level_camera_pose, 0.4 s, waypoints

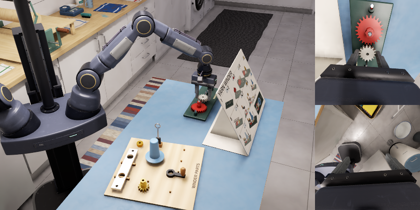R -768 600 712, 0 100 0, -91 0 -41, 110. L 193 857 1305, 0 100 1, -91 0 42, 51. Base. Camera 1768, -2 57 82, 100 4 0
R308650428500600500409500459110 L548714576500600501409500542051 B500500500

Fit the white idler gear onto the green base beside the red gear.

L548716576500600501409500542042
